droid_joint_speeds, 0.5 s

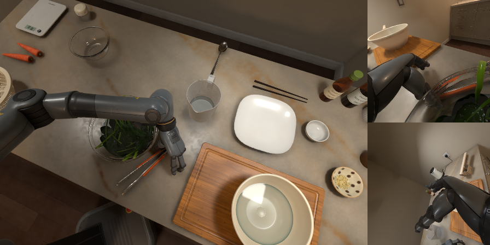R joints 41 53 3 131 -129 72 -49, 522 -77 483, 51 86 -1, 83 -49 -26, 96, tips 17 -13 122, 29 106 124, 6 107 125, -18 107 121. L joints 35 57 -35 90 107 -77 -39, 522 208 30, -36 -15 -92, -33 94 -2, 96, tips 17 13 122, 29 -104 124, 6 -107 125, -13 -40 67. Torso joints 725. Camera 547 74 714, 12 33 -94, 92 -38 -2

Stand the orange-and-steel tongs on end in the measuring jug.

[0.00, 0.00, 0.00, 0.00, 0.00, 0.00, 0.00, 0.00, 0.000, 0.000, 0.000, 0.000, 0.000, 0.000, 0.000, 0.000, 0.000, 0.000, 0.000, 0.000, -0.08, 0.03, 0.00, 0.09, -0.02, 0.05, 0.01, 0.00, 0.000, 0.000, 0.000, 0.000, 0.000, 0.000, 0.000, 0.000, 0.000, 0.000, 0.000, 0.000, 0.000]
